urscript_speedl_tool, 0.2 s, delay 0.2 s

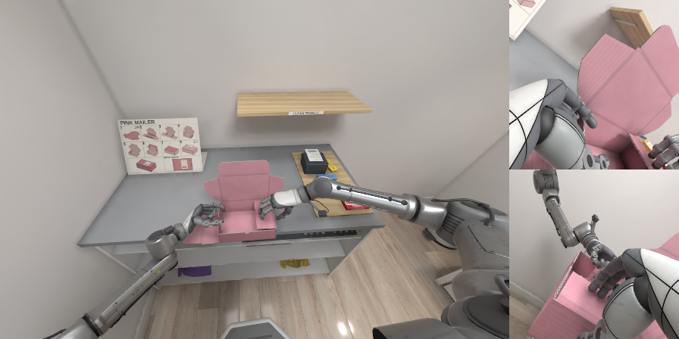R 67 601 375, -38 93 -3, -92 -38 -5, 57, tips 13 15 134, 25 88 135, 7 87 135, -11 88 131. L -138 607 389, 99 15 8, 8 2 -100, 24, tips 14 -24 133, 17 -82 136, 7 -47 79, -11 -44 70. Base. Head -7 42. Camera 681, 0 68 74, 100 0 0

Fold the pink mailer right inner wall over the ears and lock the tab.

speedl(in_tool([-0.001, -0.003, 0.055, 0.65, 0.03, -0.06]), a=5) # right
rq_move(157) # right
set_thumb([0.006, 0.032, 0.000]) # right
set_index([0.000, -0.035, 0.000]) # right
set_middle([0.000, -0.037, 0.000]) # right
set_ring([0.000, -0.033, 0.000]) # right
speedl(in_tool([0.001, -0.001, 0.001, -0.01, 0.02, -0.03]), a=5) # left
rq_move(185) # left
set_thumb([0.000, 0.000, 0.000]) # left
set_index([0.000, 0.000, 0.000]) # left
set_middle([0.000, 0.000, 0.000]) # left
set_ring([0.000, 0.000, 0.000]) # left
set_base([0.000, 0.000, 0.00])
set_head([0.00, 0.00])
